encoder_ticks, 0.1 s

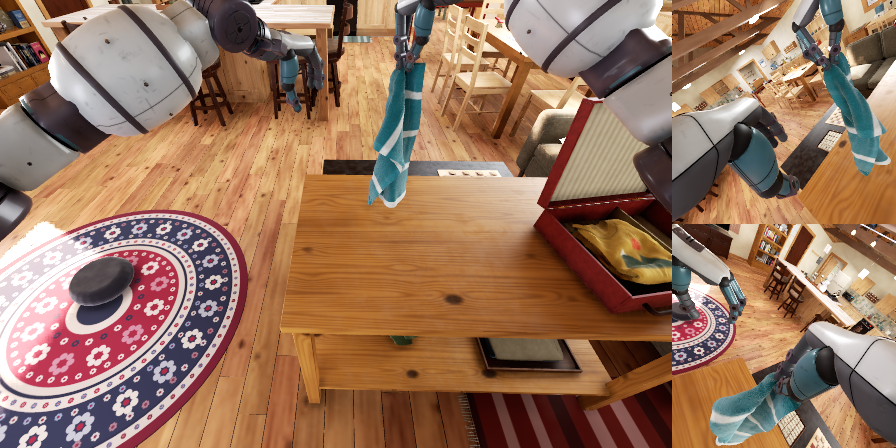R joints 106 33 -55 72 74 -75 -1, 926 -163 1250, 9 5 -99, 82 56 10, 0, tips 22 48 154, 31 64 155, 7 61 154. L joints 100 37 -63 90 62 -56 21, 901 69 1188, 27 -16 -95, -81 49 -32, 64, tips 21 -16 153, 30 -100 155, 6 -100 155. Torso joints 483. Base. Head 0 45. Camera 195 0 1450, 71 0 -71, 0 -100 0
3253,2423,1423,2871,2889,1196,2040,0,22,48,154,31,64,155,7,61,154,3191,2467,1330,3069,2753,1407,2281,64,21,-16,153,30,-100,155,6,-100,155,483,0,0,2048,2047,2560

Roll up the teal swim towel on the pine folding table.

3251,2426,1439,2866,2944,1168,1957,0,26,86,136,28,37,143,7,51,148,3157,2500,1346,3101,2806,1460,2203,63,21,-17,154,29,-99,155,6,-100,155,483,0,0,2048,2047,2560
